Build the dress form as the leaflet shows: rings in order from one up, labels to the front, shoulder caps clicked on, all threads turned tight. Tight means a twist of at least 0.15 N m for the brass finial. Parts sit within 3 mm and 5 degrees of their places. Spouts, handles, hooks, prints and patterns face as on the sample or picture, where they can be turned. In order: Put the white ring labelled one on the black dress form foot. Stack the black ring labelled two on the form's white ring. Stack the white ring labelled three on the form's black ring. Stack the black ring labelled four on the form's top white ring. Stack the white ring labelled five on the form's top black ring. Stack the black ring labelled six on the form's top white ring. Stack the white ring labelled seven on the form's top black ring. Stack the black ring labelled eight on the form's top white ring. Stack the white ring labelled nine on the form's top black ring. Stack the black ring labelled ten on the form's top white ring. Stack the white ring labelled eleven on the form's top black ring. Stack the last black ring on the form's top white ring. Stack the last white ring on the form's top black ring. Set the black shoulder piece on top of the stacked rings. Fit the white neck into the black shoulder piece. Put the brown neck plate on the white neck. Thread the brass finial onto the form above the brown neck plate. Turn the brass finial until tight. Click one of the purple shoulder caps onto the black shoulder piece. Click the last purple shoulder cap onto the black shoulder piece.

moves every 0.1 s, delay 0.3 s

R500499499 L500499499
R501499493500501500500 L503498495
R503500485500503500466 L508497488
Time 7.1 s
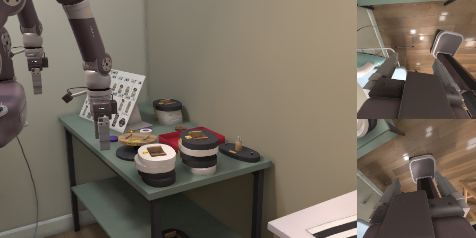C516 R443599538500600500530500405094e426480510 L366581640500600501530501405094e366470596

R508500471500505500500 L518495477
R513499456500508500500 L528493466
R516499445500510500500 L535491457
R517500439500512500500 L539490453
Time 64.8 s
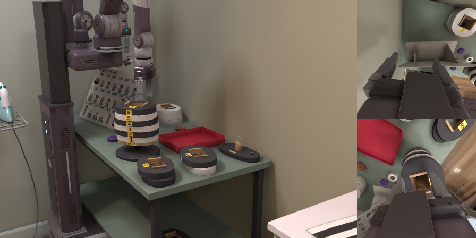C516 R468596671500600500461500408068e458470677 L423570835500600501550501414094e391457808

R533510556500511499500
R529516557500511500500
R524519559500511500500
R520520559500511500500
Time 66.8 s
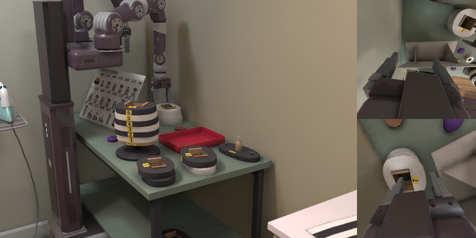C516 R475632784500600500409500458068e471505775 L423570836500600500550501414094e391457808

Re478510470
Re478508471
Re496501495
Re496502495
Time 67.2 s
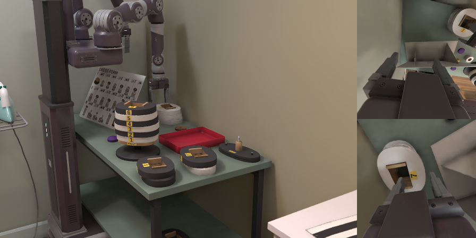C516 R473633788500600501409501459068e468507779 L423570836500600500550500414094e391457808

R499500498500500500500
R499503498500500503500
R497509497500500507500
R497515498502501506500
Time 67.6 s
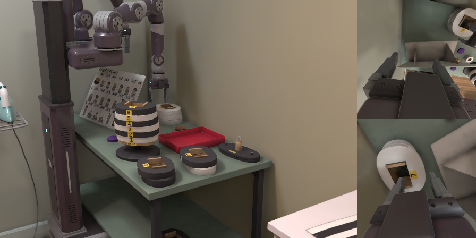C516 R473633788500600501409500459068e468507779 L423570836500600500550500414094e391458808

R498519499503501504500
R498519500505500501500
R499515500505500498500
R500509499504500497500
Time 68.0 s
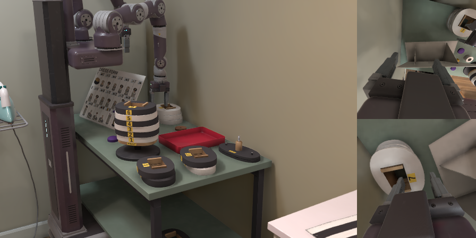C516 R472638787492600502409494460068e471510778 L423570836500600500550500414094e391458808

R499504498502500497500
R499502498
hold
hold
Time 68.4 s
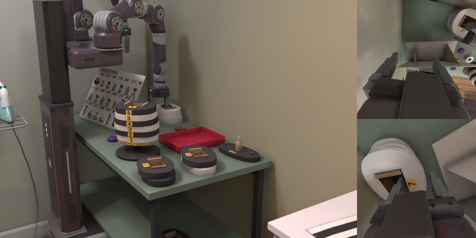C516 R472643788494600508409498460068e470517775 L423570836500600500550500414094e391458808

hold
hold
hold
hold
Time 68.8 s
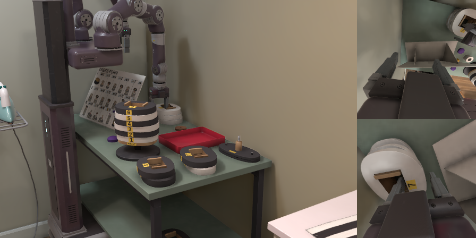C516 R472644788495600508408499460068e468518773 L423570836500600500550500414094e391458808

R499499498
hold
R500499498
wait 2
R500499500501500500460
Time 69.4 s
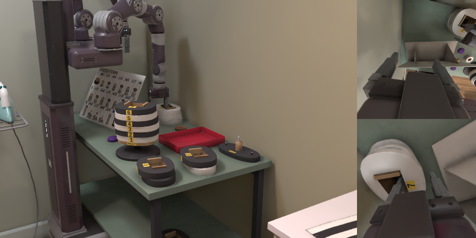C516 R472644787495600508408499460068e468518773 L423570836500600500550500414094e391458808

R500497500501500500460
R500490499501500500460
R501481496501500500490
R509475483500498499490
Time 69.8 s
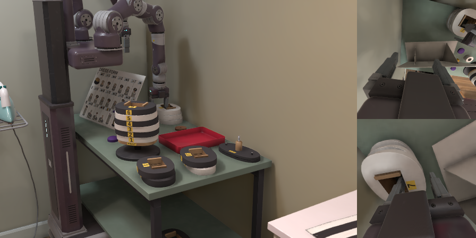C516 R472644787495600509408499460053e468518773 L423570836500600500550500414094e391458808

R517473467500495500490
R522473454500493500500
R524475447499492500500
R523476444499491500500
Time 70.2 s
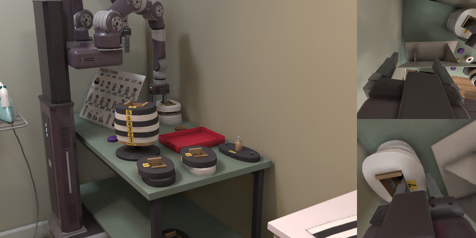C516 R474637785496599509409500459047e469512770 L423570836500600500550500414094e391458808

R520475444499491500500
R517474443499491500500
R515473442499490500500
R511473442499490500500
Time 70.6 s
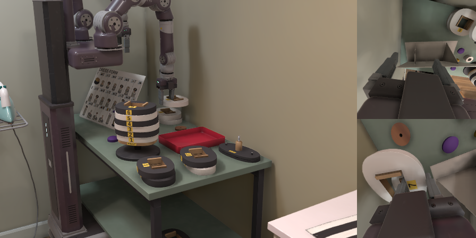C516 R484626765494599510414500449047e479501753 L423570836500600500550500414094e391458808

R507473442499490500500
R503472442499490500500
R499471442499490500500
R495472442499489500500
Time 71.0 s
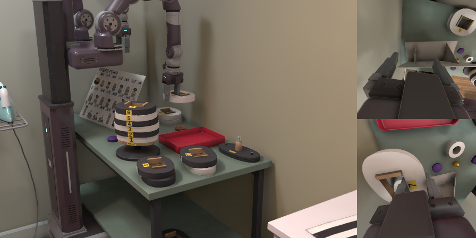C516 R491615742493599509422500437047e486489733 L423570836500600500550500414094e391458808

R490473443499489500500
R484476443498489500500
R478480442498489500500
R472487443499488500500
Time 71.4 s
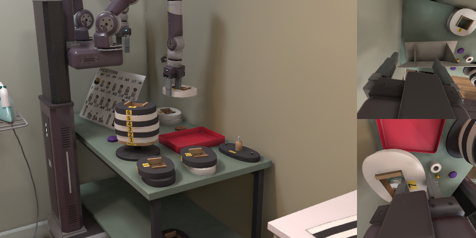C516 R492603717492599508432501426047e486477712 L423570835500600500550500414094e391458808

R467492444499488500500
R463495447499489501500
R459495450499489501500
R456495453499489501500
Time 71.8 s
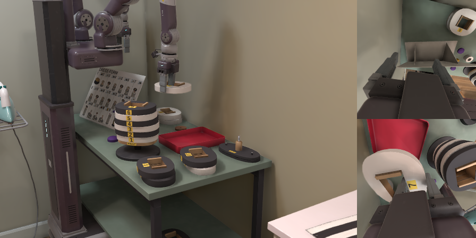C516 R485595694492599507445501416047e478469694 L423570835500600500550500414094e391458808

R455495456498490501500
R458495463498491501500
R464496471499492501500
R473496479500494501500
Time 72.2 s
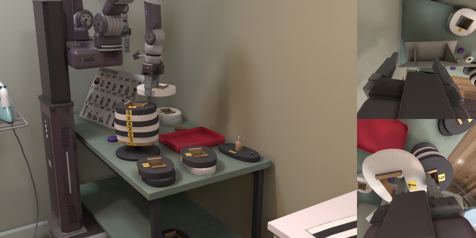C516 R469593672491599505460501409047e465467677 L423570835500600500550500414094e391458808

R482497486
R491498493499499500500
R497499498499499500500
hold
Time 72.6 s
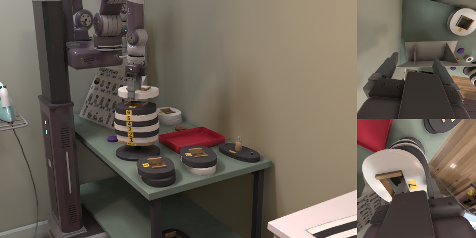C516 R454592659490599504470501405047e453466668 L423570835500600500550501414094e391458808

hold
hold
hold
R500499502
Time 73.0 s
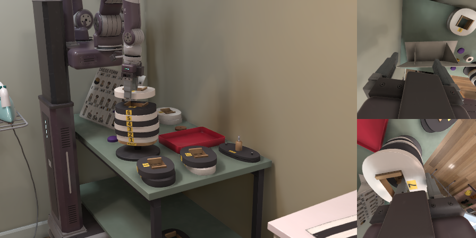C516 R451592657490599503471500404047e451466667 L423570835500600501550501414094e391458808

hold
hold
R499500502
hold
hold
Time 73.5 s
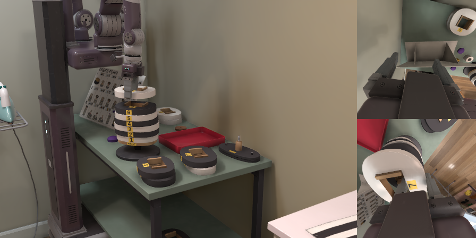C516 R452592658490599503471500404047e451466667 L423570835500600501550501414094e391458808

R500506501
R500514501
R500519501
R500518501
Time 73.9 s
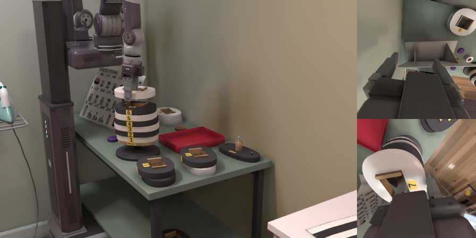C516 R451592658490599503471500404047e451466667 L423570835500600501550501414094e391458808

R500515501
R500511502
R499506502
R499501501
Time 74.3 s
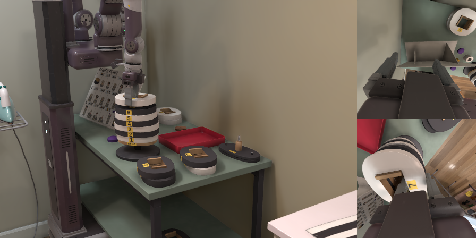C516 R452600658490599503471500404047e453473664 L423570835500600501550501414094e391458808

hold
hold
R499500501500500500518
hold
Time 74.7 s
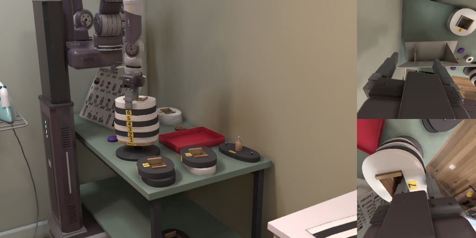C516 R452602658490599502471499404047e453476664 L423570835500600500550501414094e391458808

hold
hold
R500497501
R500489500
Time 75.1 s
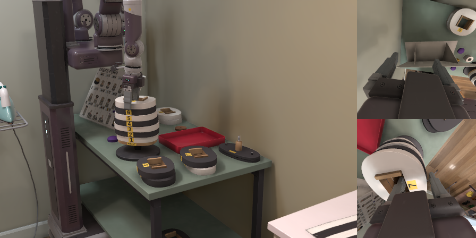C516 R452602658490599503471500404065e453476664 L423570835500600501550501414094e391458808

R501480497500502500500
R503474485500508500500e493478503
R506473471500517500500e489483503
R512485457500526500500e493497491 Le501500501
R515502447500531500500
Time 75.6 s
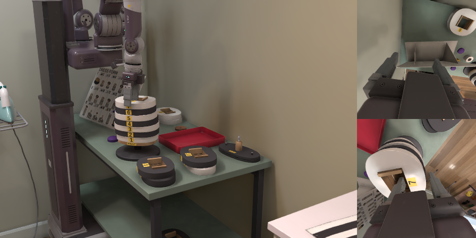C516 R452598657490599503470499405065e453472664 L423570835500600501550501414094e391458808

R515524447500531500500
R513540452500527500500
R510550460499523500500
R509554465499521499500
